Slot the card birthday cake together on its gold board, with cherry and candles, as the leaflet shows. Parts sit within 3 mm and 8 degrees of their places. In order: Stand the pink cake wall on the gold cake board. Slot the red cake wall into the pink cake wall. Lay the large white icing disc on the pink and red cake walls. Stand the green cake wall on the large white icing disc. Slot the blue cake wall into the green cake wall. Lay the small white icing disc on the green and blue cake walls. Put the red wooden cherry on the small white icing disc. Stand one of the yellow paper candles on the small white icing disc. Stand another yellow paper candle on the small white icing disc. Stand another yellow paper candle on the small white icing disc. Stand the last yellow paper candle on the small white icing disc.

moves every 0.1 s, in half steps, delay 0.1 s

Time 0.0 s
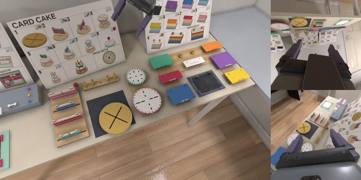C559 R494592369449558436416480550094e549477418 L502606240441552562420469449094e605557156

hold
B501501498
B502504491
B504508482
B506512473
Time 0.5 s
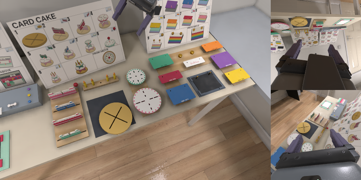C559 R496592370448558437417480551094e550477417 L501606241442552563419469451094e603557155

B508516464
B509519456
B511522449
B513524443
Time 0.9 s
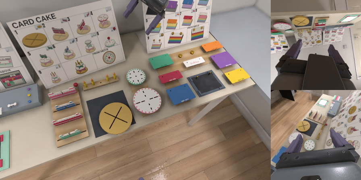C559 R506592373441558444423480561094e564477414 L495606245450552569414469461094e588557148

B515527437
B516529432
B517531427
B518533424
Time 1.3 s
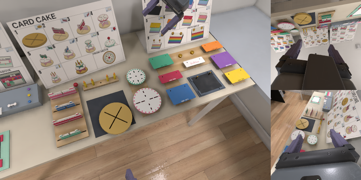C559 R520592376432558455435480573094e586477405 L488606251463552577408469476094e560557139

B519534422
B519534421
B519533420
B519533421
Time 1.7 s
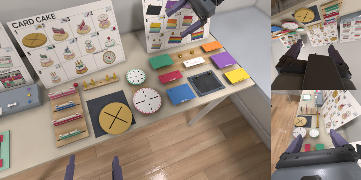C559 R540592375423558473454480587094e612477388 L479606261482552584405469499094e522557135

B518532423
B517531427
B516530431
B515528435
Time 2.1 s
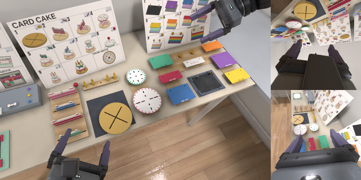C559 R562592369419558494479480596094e632477365 L473607276505552585408469524094e485557142

B514525440
B512523447
B510520454
B508516462
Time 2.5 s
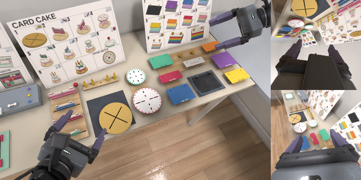C559 R575592362419558509496480598094e644477344 L470606286520552583414469540094e458557152

B507513470
B505509479
B502506488
hold
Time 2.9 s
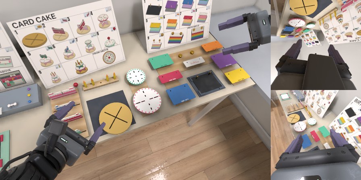C559 R580592358420558515505480598094e649477333 L470606291527552581418469547094e444557160

hold
hold
hold
hold
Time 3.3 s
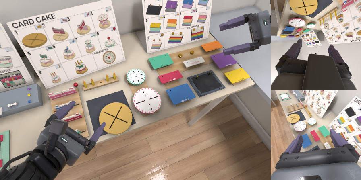C559 R580592357420558515505480598094e649477332 L470606291527552581418469547094e443557160

R478498496 L512498502501498492500
R451496493499498497500 L525498502502494484500
R425500490499496496500 L533502503500490477500
R407504486499496496460 L539508503500488470460
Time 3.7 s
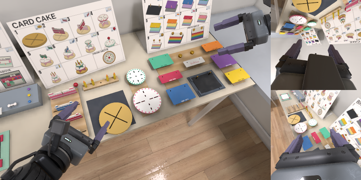C559 R573591356420559514504481598094e649478332 L474606291529549582414476544094e444558160

R399506485498494495460 L538510505501488467460
R399508485496494494460 L537512505501488467460
R399510485498494495500 L532512505501486467500
R397512484498492493500 L530512504502486465460
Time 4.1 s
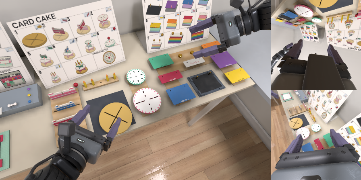C559 R553593353422562510499482598094e648486338 L481608292532542585407495537089e449564159

R397512484496492492460 L529510502502486465460
R399512485496494492460 L526510503501486467460
R401514486497492490471 L525510502501488467500
R399514485497492490500 L524510504501488467500
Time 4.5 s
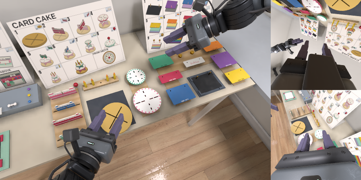C559 R528596349425566504492485599037e644504346 L489611293532531589406524526042e455569158

R399512485496492492500 L524510504501486467500
R400514483496490492500 L525510502501486467500
R400516483497490490500e408596526 L522510504501486467500
R399514485497492490500e396578524 L522508504501488467500
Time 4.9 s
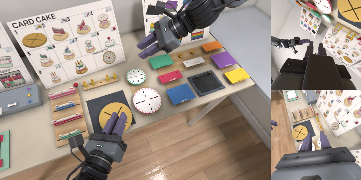C559 R505599346429571497484488598030e630529353 L494613294530522593414547517020e463574157

R399514485499492491500 L522510504502488465500
R400516483497492490500 L522512504502486465500
R400516483496492492500 L522510504500486466500
R402516484496492492500 L522510504500486466500
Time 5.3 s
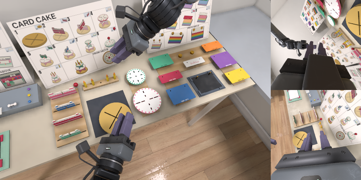C559 R482603343435575491477492597030e605545357 L499616295525513596428569509020e471580157

R402518484496492492500 L522512504501488467500
R399516485498492493500 L524514504501488467500
R399516485498492493500 L522512504501486467500
R401516486498494493500 L525514502501486467500
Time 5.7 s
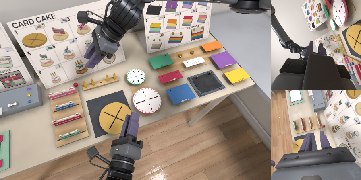C559 R460607339440578485470496595030e579550355 L504618296518507598448585504020e481584157

R401518486498494493500 L524514504501486467500
R401518486498494495500 L526514505501486467500
R405518487499496496500 L526516505501488467500
R413520488501498496500 L528520504500488466500
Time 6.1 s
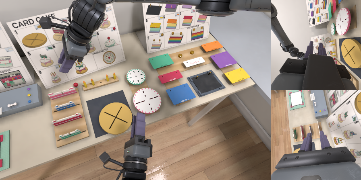C559 R438611336445581480465499594030e553548348 L509621297509502600472596501020e493588158

R432516493501498498500 L530522506501488467500
R459514496 L530522506501488468500
R482508502 L523520508499490478500
R496502501500500500500 L514516507500494487500
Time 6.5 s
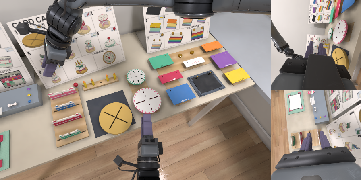C559 R425614334446582479464500593030e535543337 L516626298500500600496600500020e505590160

L507506505500498494500
L502502501
hold
hold
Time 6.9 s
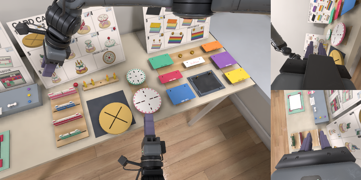C559 R425614334447582479464500593030e534543336 L517628299498500600500600500020e509591162

R499502502
R500508500e499508497 L500508500e502506501
R500520500e501522498 L500522500e502520501
R500536500e500534500 L502534501e502534501
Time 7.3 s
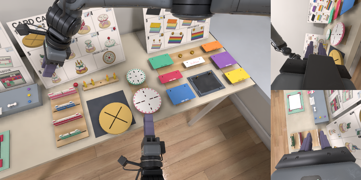C559 R425615334446582479464500593030e534544336 L517629299498500600500600500020e509591162

R500548500e499542497 L502544501e501542503
R500548500e499544497 L500548500e501542503
R500546500e501542498 L498546499e499542502
R500540500e500540500 L500542500e499540502
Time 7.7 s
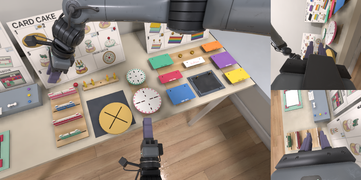C559 R425626334446582479464500593030e534553336 L517639299498500600500600500020e509600162

R500538500e500538500 L500540500e500540500
R502540501e500540500 L500540500e500540500
R501538503e500540500 L500538500e500540500
R500538500e500538500 L500538500e500540500
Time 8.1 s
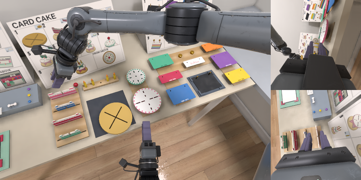C559 R425634334447582479464500593030e534562336 L517647299498500600500600500020e509609162

R500538500e500538500 L500538500e500540500
R500536500e501538503 L500534500e499540497
R500524500e502534505 L500524500e498536495
R500510500
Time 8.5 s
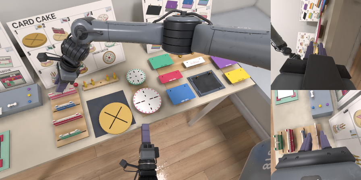C559 R425643334447582479464500593030e534570336 L517656299498500600500600500020e509617162

hold
hold
hold
hold
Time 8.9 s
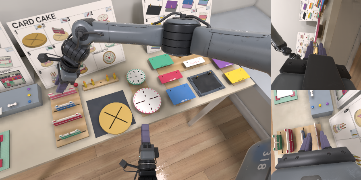C559 R425643334446582479464500593030e534572336 L517657299498500600500600500020e509620162

R498518499500500500484
R498536499
R501540498
R500532500
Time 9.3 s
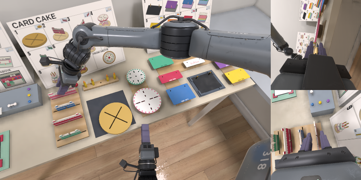C559 R425648334447582479464500593030e533573335 L517657299498500600500600500020e509620162

R500526500
R500520500
R500512500
hold
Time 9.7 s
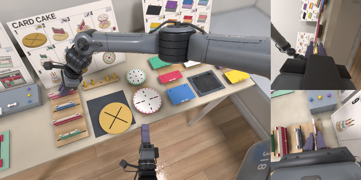C559 R425654334446582479464500593014e531575332 L517657299498500600500600500020e509620162

hold
R500500500500500500486
hold
hold
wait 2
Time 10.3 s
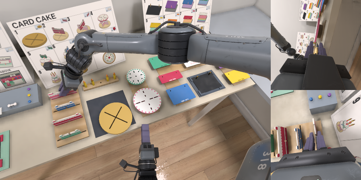C559 R425654334446582479464500593014e531575332 L517657299498500600500600500020e509620162

hold
R500498500
R500488500
R503474499
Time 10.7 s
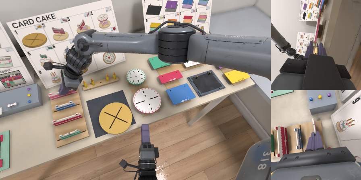C559 R425653334447582479464500593003e531575332 L517657299498500600500600500020e509620162

R510458495500496500500
R522448491500488500500
R550444480500480500500
R575448468498472499500
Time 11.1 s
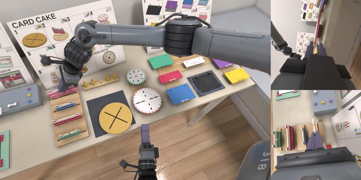C559 R428644332448582476458500591003e536573337 L517657299498500600500600500020e509620162

R593462459499466497500
R598474457499464497500
R599486455498462499500e565512532
R598496457498462499500
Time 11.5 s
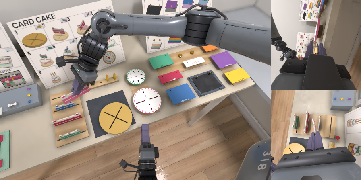C559 R449635323455582465437500578003e551574349 L517657299498500600500600500020e509620162

R598504457498462499500
R600510457498462499500
R600524457498464499500
R595536460500468500500
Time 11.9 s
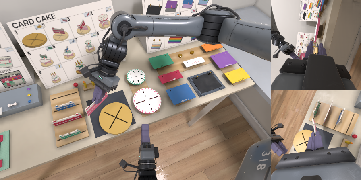C559 R471637314467582453418500557003e565576354 L517657299498500600500600500020e508620161

R575544468500474500500
R550546480498482499500
R523536489499490497500
R508522496501496498500 L500500500
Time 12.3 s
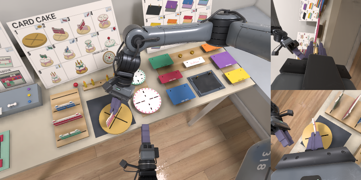C559 R485646308476582448409500542003e574579354 L517657299498500600500600500020e508620162

R503510499500498500500
hold
hold
hold
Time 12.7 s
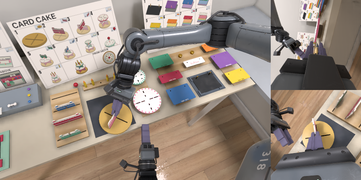C559 R486648308477582448409500541003e574580354 L517657299498500600500600500020e509620162

hold
R497502501503500499500
R497508501505500498500
R497510501508500496500
R499510502
R500510500
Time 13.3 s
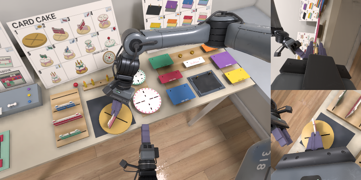C559 R485649308478584451409500541003e572580354 L517657299498500600500600500020e509620162

R499508497
R498504495
R499504497497502501500
R500506500495502502500
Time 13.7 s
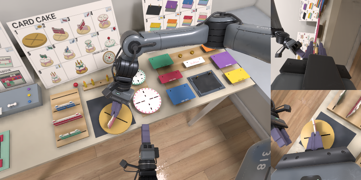C559 R485651308478585451409501541003e571580353 L517657299498500600500600500020e509620162

R502510501495500502500
R500510500495500502500
hold
hold
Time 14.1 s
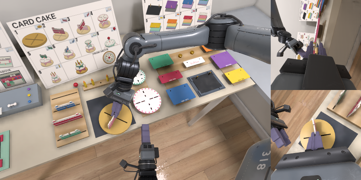C559 R485653308477582448409501542003e573581353 L517657299498500600500600500020e509620162

R500500500
hold
R500500500500500500515
R500500500500500500513
hold
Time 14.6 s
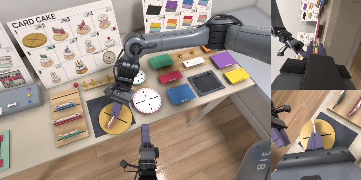C559 R485653308477582448409501542003e573582353 L517657299498500600500600500020e509620162

hold
R500498500
R500490500
R500476500
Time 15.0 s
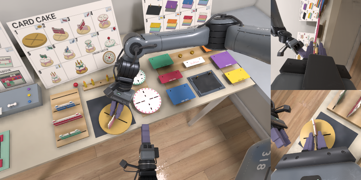C559 R485652308477582448409501542016e573581353 L517657299498500600500600500020e509620162

R500462500
R496456501500500500514
R470460500500512500500
R444470497501524498500
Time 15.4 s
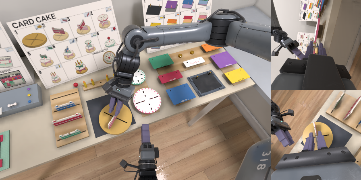C559 R484644308476582448410500543016e573579354 L517657299498500600500600500020e509620162

R432480493501530498500
R432488493502532501500
R440494495502532501500
R444496497501534498500
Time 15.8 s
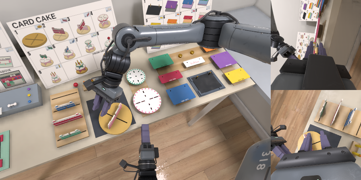C559 R471640307466583455420501560030e566579352 L517657299498500600500600500020e509620162

R445498499501534498500
R443498499502532501500
R444498497502532501500
R442500496502534501500
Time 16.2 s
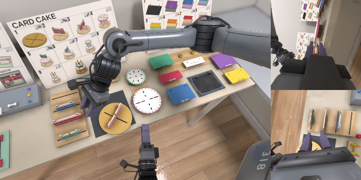C559 R459640306457583465438501578030e560581349 L517657299498500600500600500020e509620162

R439502497503532499500
R439504497503528499500
R450508497502520501500
R467512497500514500500
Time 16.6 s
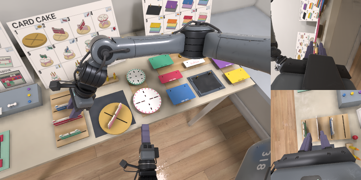C559 R444640305450584478460500592030e550582343 L517657299498500600500600500020e509620162

R487508500
R496502501
R499500502
hold
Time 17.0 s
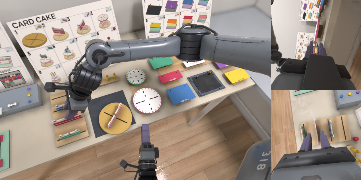C559 R441642305450584480464501593030e547583341 L517657299498500600500600500020e509620161

R500502500502500501484
R500518500
R500536500
R502538501
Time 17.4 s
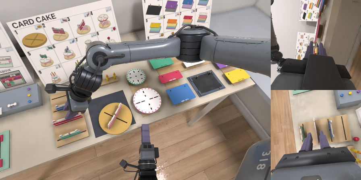C559 R441645305449584481464500593019e547583340 L517657299498500600500600500020e509620162

R500532500
R499526502
R500520500
R500510500
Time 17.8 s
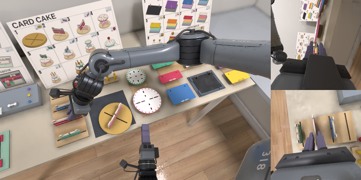C559 R441651306449584481464500593014e548586339 L517657299498500600500600500020e509620162

hold
hold
R500500500500500500486
hold
hold
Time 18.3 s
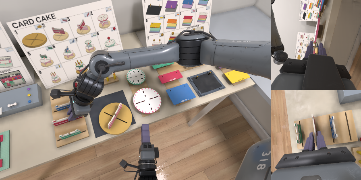C559 R441652305449584481464500593014e548586339 L517657299498500600500600500020e509620162

hold
hold
hold
R500494500
R500482500e502500501
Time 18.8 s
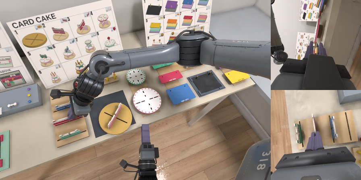C559 R441652305449584481464500593003e548586339 L517657299498500600500600500020e509620162

R508466501500504500500
R525454501500512500500
R546450502500522500500
R565456502500532500500
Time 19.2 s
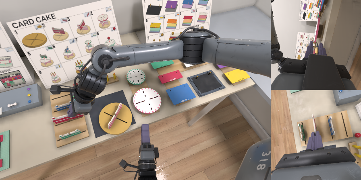C559 R443645305448584483468500595003e550586341 L517657299498500600500600500020e509620162

R572464500500536500500
R572474500500538500500
R570478502500538500500
R571482502500538500500
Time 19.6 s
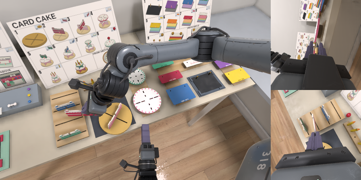C559 R459637306445584497494499600003e562588345 L517657299498500600500600500020e509620162

R573488503499538497500
R576492502499538497500e504482512
R578498501501536498500e492464523
R580506501501532498500e480442531
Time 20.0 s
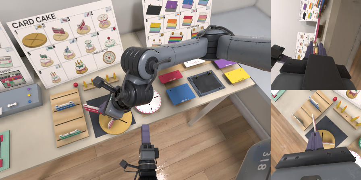C559 R477633306447584514526500597003e567588347 L517657299498501600500600499020e509620162

R567516503501526498500e475436534
R539522503501516498500e482458519
R516520502501508498500e491484507
Re496498501
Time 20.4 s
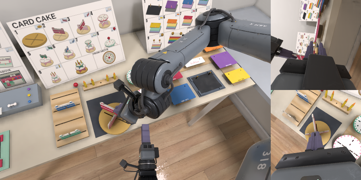C559 R489637306450584523541500591003e563577353 L517657299498500600500600500020e509620162

hold
hold
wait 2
R500502500
R500506500e501492504
